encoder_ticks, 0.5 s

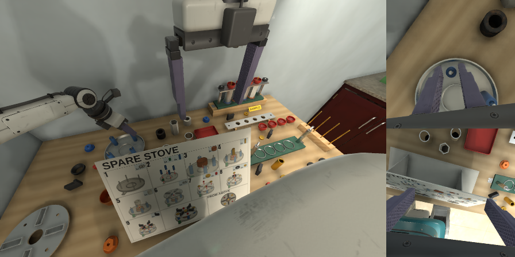R joints 135 42 -98 113 -50 98 -107, 332 -161 1191, -1 0 -100, -3 -100 0, 128. L joints 88 20 -103 63 97 -59 -10, 624 81 894, 19 -24 -95, -79 -62 0, 29. Torso joints 402. Base. Head -24 49. Camera 142 -31 1368, 60 -27 -75, -41 -91 0
3580,2531,933,3331,1476,3166,826,128,3044,2276,875,2770,3154,1380,1937,29,402,0,0,2048,1775,2602

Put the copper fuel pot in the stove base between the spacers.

3577,2775,902,3515,1471,3204,906,67,3153,2366,868,2889,3167,1277,2075,69,402,0,0,2048,1776,2601
